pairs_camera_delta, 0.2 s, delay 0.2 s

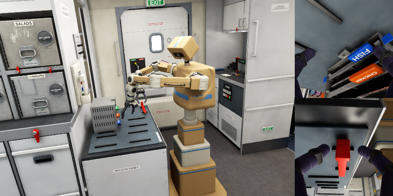R -57 43 2095, 14 97 -21, 99 -12 12, 44, tips 0 -30 146, 0 30 147. L -155 132 1610, -16 87 47, -63 28 -73, 91, tips 0 54 146, 0 -54 147. Base. Camera 713, -8 -95 -30

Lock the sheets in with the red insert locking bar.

R: position x=+3 y=+24 z=-6 rotation rx=-0.4 ry=+0.0 rz=+0.3 grip=+1 thumb thumb_x=+0 thumb_y=+0 thumb_z=+0 index index_x=+0 index_y=+0 index_z=+0 | L: position x=+0 y=+0 z=+0 grip=-1 index index_x=+0 index_y=+0 index_z=+0 | base forward=+0 left=+0 turn_left=+0.0
